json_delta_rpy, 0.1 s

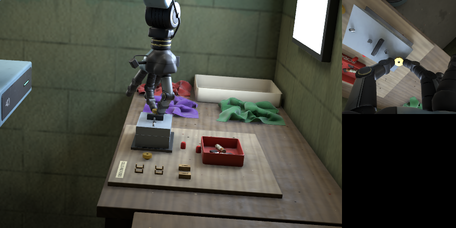R 517 408 905, 1 1 -100, -48 88 0, 19, tips 0 -23 175, 30 126 155, 0 19 177, -30 115 165. Camera 444 -1261 1326, 7 96 -26, 100 -5 7

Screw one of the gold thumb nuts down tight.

{"arm": {"position": {"x": -0.3, "y": 0.2, "z": -0.5}, "rotation": {"roll": 0.3, "pitch": -0.1, "yaw": -11.1}, "grip": 0.02}}
